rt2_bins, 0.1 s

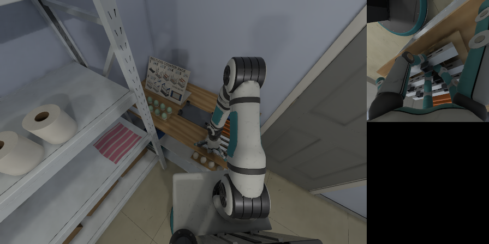R 404 -41 39, -6 -8 -99, 81 -59 0, 20, tips 0 -18 147, 113 -37 129, 10 15 147, -10 15 147, -113 -37 129. Base. Camera 14 182 952, 57 -4 -82, -6 -100 0

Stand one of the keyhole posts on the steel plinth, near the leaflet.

0 128 128 129 128 128 128 248 128 128 128 127 128 129 128 128 128 128 128 128 130 128 130 128 128 128
